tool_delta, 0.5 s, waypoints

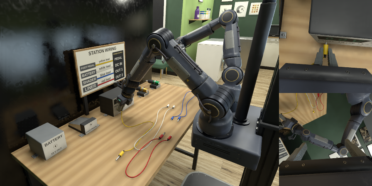R 195 231 1065, -40 31 -86, 79 -36 -50, 110. L -126 523 972, -37 90 25, 56 0 83, 12. Base. Camera 1398, 0 39 92, 100 1 0

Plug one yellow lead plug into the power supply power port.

R500499500 L515500506500502500488 B500500500
